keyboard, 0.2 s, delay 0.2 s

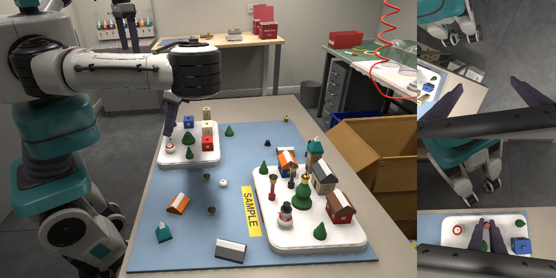R -156 404 751, -33 94 5, 16 0 99, 15. L -325 209 1092, 0 100 0, -55 0 83, 128. Base. Camera 473, -3 51 86, 100 6 0

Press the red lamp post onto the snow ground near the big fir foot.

R> f1 x15
